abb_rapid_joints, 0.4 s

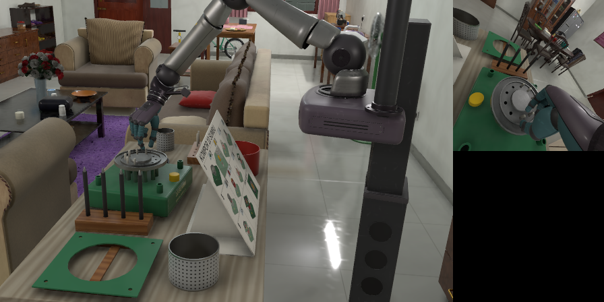R joints 4 64 -1 74 -124 -47 63, 632 77 158, 0 2 -100, 32 95 2, 8, tips 15 30 124, 15 64 125, 6 42 72, -10 41 65, -21 39 59. Torso joints 858. Base. Camera -37 1343 666, 29 -89 -35, -95 -31 3
MoveAbsJ [3.9,64.2,-0.5,74.0,-123.8,-46.9,62.6], vmax, fine, tool0;
g_MoveTo 8.4;
Set_thumb [15.2,29.7,124.4];
Set_index [15.0,64.3,125.4];
Set_middle [6.4,41.9,72.3];
Set_ring [-10.2,40.8,65.0];
Set_little [-21.5,38.5,58.6];
Set_torso [857.7];
Set_base [0.0,0.0,0.0];

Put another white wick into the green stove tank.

MoveAbsJ [9.8,63.4,-2.3,74.4,-124.1,-50.1,60.4], vmax, fine, tool0;
g_MoveTo 8.7;
Set_thumb [15.0,29.1,124.7];
Set_index [14.9,64.6,125.4];
Set_middle [6.0,43.5,74.1];
Set_ring [-10.2,39.8,66.3];
Set_little [-21.3,38.5,59.2];
Set_base [0.0,-0.1,0.0];
